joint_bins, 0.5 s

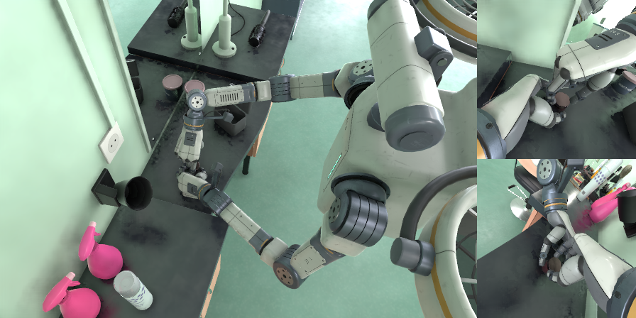R joints 49 19 -50 61 80 -74 -71, 478 -49 47, 1 -1 -100, -7 100 -1, 18, tips 15 24 124, 16 70 125, 6 44 63, -10 41 57, -22 41 51. L joints 9 9 -31 82 25 -24 52, 482 -44 19, 17 -79 -59, -98 -21 0, 30, tips 15 -24 124, 23 -69 125, 7 -69 125, -10 -43 56, -22 -42 51. Torso joints 591. Camera 228 479 973, 11 -54 -84, -96 -28 5

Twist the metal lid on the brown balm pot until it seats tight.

128 128 128 128 128 128 128 37 111 126 129 143 130 129 128 128 130 128 128 130 129 128 130 128 128 128 128 128 128 128 38 129 127 128 128 128 128 128 128 128 128 128 128 128 128 128 128
